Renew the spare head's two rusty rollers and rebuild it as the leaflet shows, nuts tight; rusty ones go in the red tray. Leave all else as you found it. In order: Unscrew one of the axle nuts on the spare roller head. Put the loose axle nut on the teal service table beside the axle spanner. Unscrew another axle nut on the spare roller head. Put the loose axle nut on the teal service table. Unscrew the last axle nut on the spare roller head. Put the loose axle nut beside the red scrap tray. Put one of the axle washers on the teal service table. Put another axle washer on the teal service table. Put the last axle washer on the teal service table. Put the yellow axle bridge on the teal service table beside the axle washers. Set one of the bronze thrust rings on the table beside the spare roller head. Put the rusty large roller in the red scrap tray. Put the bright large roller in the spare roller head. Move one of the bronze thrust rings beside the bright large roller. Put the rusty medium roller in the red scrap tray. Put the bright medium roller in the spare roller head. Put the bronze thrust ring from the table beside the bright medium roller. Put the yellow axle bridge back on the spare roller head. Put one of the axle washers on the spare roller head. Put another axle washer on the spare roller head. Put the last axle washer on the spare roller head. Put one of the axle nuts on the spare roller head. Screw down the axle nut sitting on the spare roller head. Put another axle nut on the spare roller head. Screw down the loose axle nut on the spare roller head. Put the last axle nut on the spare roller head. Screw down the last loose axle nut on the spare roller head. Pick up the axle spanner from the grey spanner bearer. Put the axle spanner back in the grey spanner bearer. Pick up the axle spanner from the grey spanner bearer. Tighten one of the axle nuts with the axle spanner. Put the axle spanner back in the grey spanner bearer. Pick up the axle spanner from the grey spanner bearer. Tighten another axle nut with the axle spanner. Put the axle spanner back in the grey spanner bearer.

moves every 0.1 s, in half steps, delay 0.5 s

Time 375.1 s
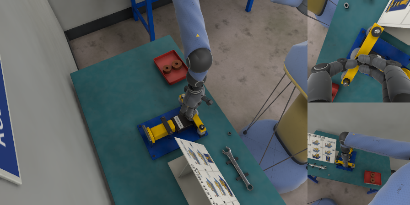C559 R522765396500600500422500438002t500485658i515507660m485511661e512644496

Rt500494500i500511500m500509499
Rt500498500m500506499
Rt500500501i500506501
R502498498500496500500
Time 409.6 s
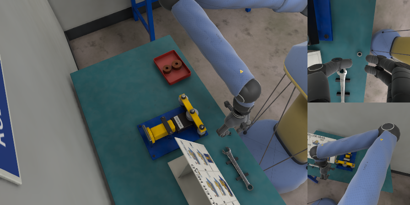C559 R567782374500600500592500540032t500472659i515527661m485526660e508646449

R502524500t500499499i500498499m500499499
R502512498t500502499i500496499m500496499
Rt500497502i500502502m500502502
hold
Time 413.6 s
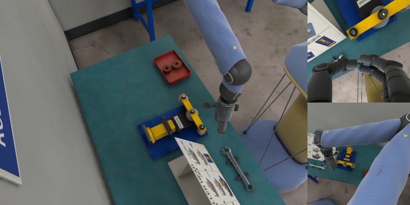C559 R549760376500600500500500600002t500486658i515510661m485511661e513624465

R472498499500414500500e502492511
R470498499500416500500e502494511
R465504500500440500500e500500510
R462508499500470502500
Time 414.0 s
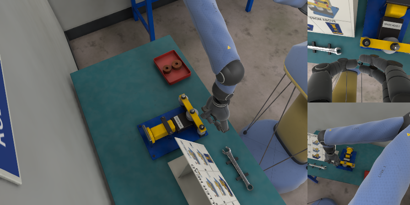C559 R543760376500600500439500579002t500486658i515510661m485511661e514622466

R474506499500488502500
Rt500510494m500488492
R502498498
hold
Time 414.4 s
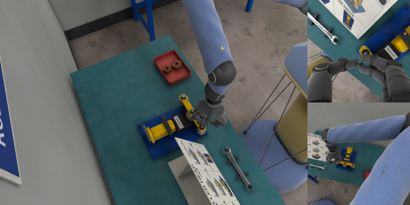C559 R535761376500600500406500533002t500486658i515510661m485511661e515620467

Rt500510496m500489493
R503500492502500511500t500508496i500491494m500490493
R503504484504500521500i500491495
R505504485505500519500t500507497i500492495m500491494
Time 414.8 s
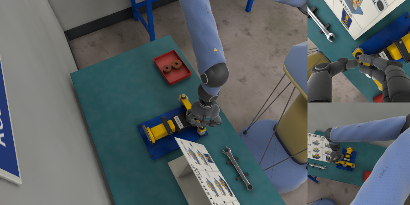C559 R532762376500600500404500528002t500486658i515510661m485511661e515620468

R505504493
R502506500t500506497
R502506502
R502506500m500492494
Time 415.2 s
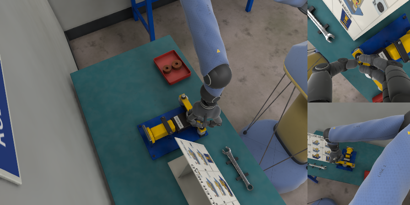C559 R531763375492600501404492528003t500486658i515510661m485511661e515619461

R502506498
Ri500493496m500493495
R502502498
Rt500506498
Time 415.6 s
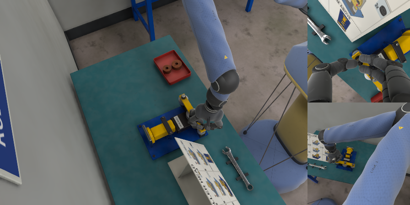C559 R531764374489599502405488528003t500486658i515510661m485511661e515619458

hold
Rt500505498i500494497m500494496
R502500498t500502499i500498498m500497498
Rt500499500i500501500m500501500
R502498498t500498500i500502500m500502500
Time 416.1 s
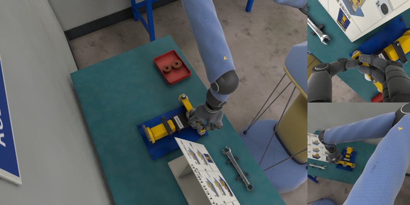C559 R531765374489599502405488528003t500485658i515510660m485511660e515620458

Rt500496500i500504500m500504500
Rt500495500i500505500m500505500
Rt500494500i500508500m500507500
R504496499t500498500m500505500
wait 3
R500498500498478487500
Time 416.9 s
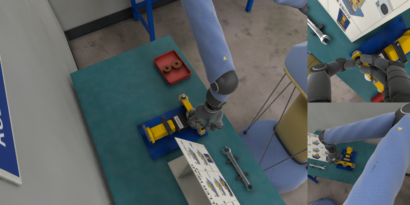C559 R531765374489599503405488528013t500480658i515515660m485516660e515620458

R500500500498456477500e493516552
R500500502499450482500
R500500498499454494500t500505500i500495499m500496500
R503498496500470500500t500506500m500495500
R504498499500488500500i500495500
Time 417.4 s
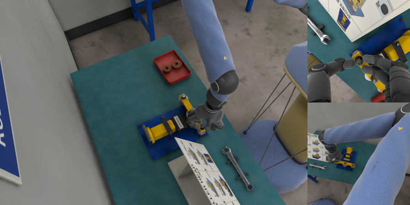C559 R532765374490599502404490525017t500479658i515519660m485519660e514620461

R502498500500496500500t500499500i500495500m500495500
R502498500500496500500m500499500
Ri500495500m500501500
R502498498500496500500i500495500
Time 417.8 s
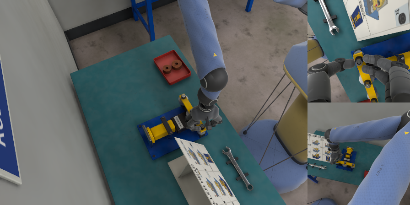C559 R531766374500600500400500490014t500481658i515517660m485517660e514621464

R502498498500496500500t500501500i500501500m500499500e502496498
R504498499500504500500t500503499i500500499m500497499e502496500
R504498499500538500500t500504498i500499498m500496498
R502498498500574500500i500498499m500497499
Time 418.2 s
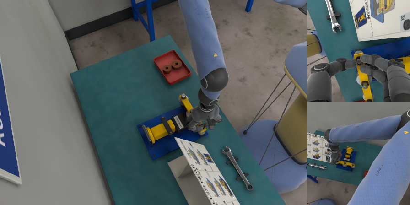C559 R531765374500600500401500486009t500482659i515512660m485514660e514621464

R500498498500592500500t500502499
R501500496500594500500e490526510
R501500496500594500500t500502500m500498500
R501500496502594500500i500499500
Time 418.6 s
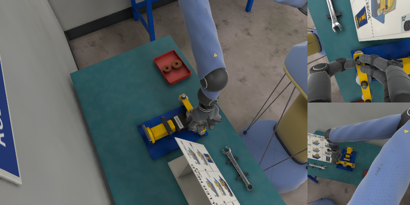C559 R531765374500600500401500490007t500483658i515511660m485514660e514620464

R500500498502594500500t500503500e492522509
R500500498500596502500t500503499i500498499m500496498
R500500498500594502500
R500500498500594500500t500503499i500497499e494522511
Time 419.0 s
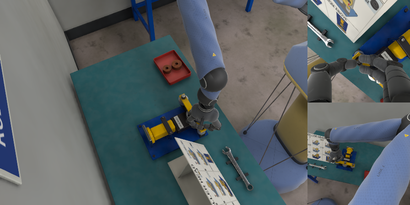C559 R531765374500600500417501555004t500484657i515509659m485512659e512625466

R500500498500594500500t500504499m500495498
R500500498500594500500
R500500498500594500500e494522509
R502500498500594500500t500505498i500495498m500493497
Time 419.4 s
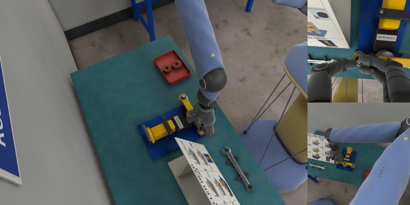C559 R531765374500600500475500597003t500485657i515509659m485512660e511630468

R502500498500594500500
R502500498500594500500t500506497i500494497m500492496e495524507
R502500498502594500500
R502500498502594500500e495520505
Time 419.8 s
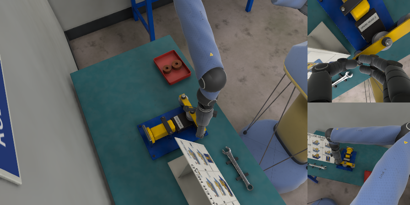C559 R531765374501600500545500589003t500485658i515509659m485512660e510634470

R502500498500596500500
R504500499500594502500e496520510
R503500496500594500500
R503500496500594500500e497520506
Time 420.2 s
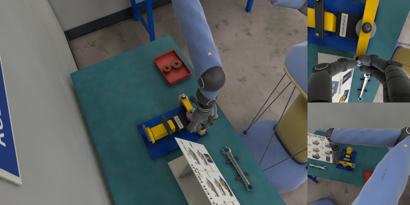C559 R530765375500600500593500536002t500486658i515509659m485512660e509638472

R503500496500594500500
R503500496500594500500
R503500496500594500500e497518504
R503500494500594500500
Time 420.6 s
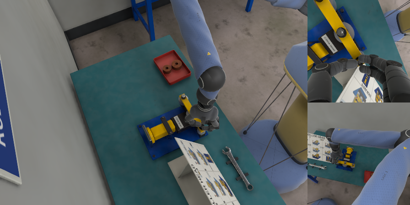C559 R531765375500600500594500465002t500485658i515508659m485512660e508642473

R503500494500594500500
R503500494500594500500e497518504
R503500494500594500500
R503500494500594500500e497518504
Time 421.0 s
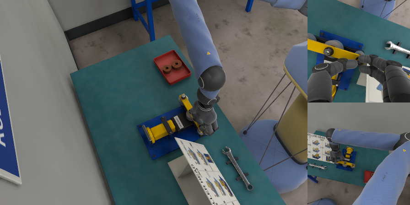C559 R531765375500600500547500412002t500485658i515508659m485512660e508646474

R503500494500594500500
R501500494500588500500t500505498i500497499m500494497e497516504
R501500494500556500500t500502499i500499500m500498499e500502502
R501500496500522500500t500499500i500501500m500501500e502486500
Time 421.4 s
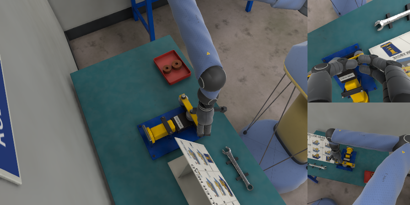C559 R531765375500600500476500403002t500485658i515508659m485512660e507649475

R503500496500506500500t500498500i500503500m500503500e505476495
R503500496500502500500t500497500i500505500m500504500e505476497
Rt500495500i500506500m500505500
R502498498500500500500t500494501i500509501m500506500
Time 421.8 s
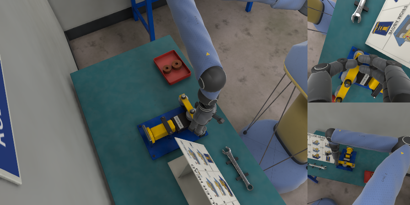C559 R532765375500600500421500438002t500485658i515507659m485511660e507651474

hold
Rt500500501
R504498501500494502500m500501500
R502498500500462502500i500501500
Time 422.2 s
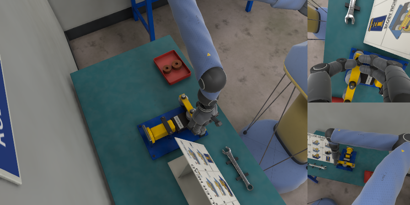C559 R531766375500600500418500443008t500482658i515510659m485514660e508646473

R502498500500426500500i500501500
R502498500500412500500e504484503
R502498500500410500500
R502496500500408500500
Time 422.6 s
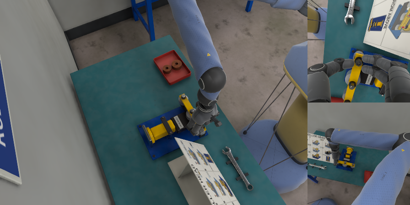C559 R531766375500600500418500443018t500478659i515518660m485519660e508646473

R500496500500408500500e502490500
R500498500500410502500
R500498498500410502500e502488498
R502498498500410500500
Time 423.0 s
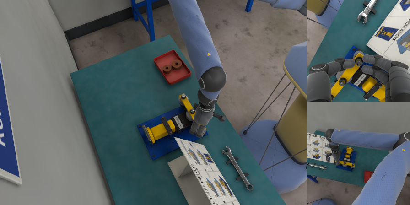C559 R531766375500600500460500409017t500479659i515519660m485519660e508643473

R500496498500410500500e505486497
R500498500500410500500
R502498498500410500500e505484495
R503496496500408502500
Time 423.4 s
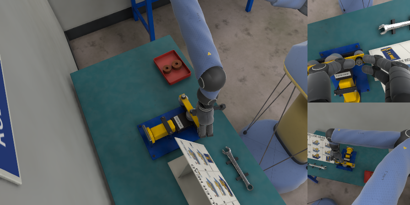C559 R531766375500600500529500404017t500479659i515519660m485519660e509640473

R503496496500408502500
R502498498500410500500e505484495
R502498498500410500500
R502496498500410500500
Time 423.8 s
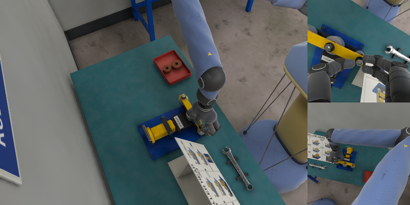C559 R531766375501600500583499445017t500479659i515519660m485519660e510636471

R503498496500410500500e503486492
R503498496500410500500
R504498499500410502500
R504498499500408502500e505484493
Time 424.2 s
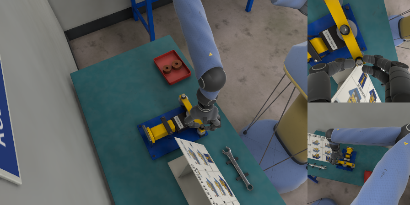C559 R530766375500600500599500512017t500479659i515519660m485519660e511632470

R502496498500408500500
R504496499500410500500e507482493
R504498499500410500500
R504498499500410500500e505484493
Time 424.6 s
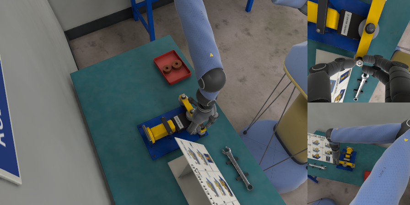C559 R531766374501600500568500573017t500479659i515519660m485519660e512628468

R504498499500410500500
R504496499500408500500e508480491
R504498501500408500500
R504498499500410500500
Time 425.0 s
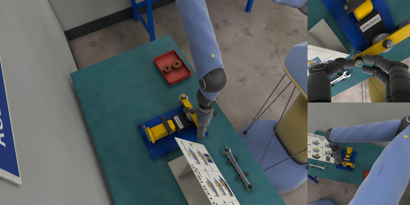C559 R531766374500600500505500600017t500479659i515519660m485519660e513623465

R504498501500416500500t500504500i500496500m500495500e508482491
R504496501500446500500t500505500i500495500
R504496499500480500500t500505500i500495500m500495500
R502498498500494500500t500504500i500495500m500494500
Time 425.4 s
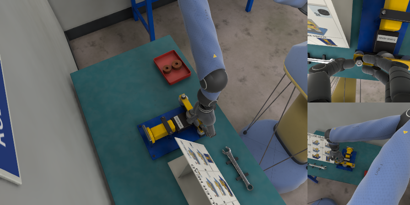C559 R531766374500600500439500579017t500479659i515519660m485519660e515619462

Rt500499500i500495500m500495500
R502498500500498500500i500495500m500495500
R502498500500502500500i500495500m500495499
R502498498500536500500t500502499i500500499m500499499
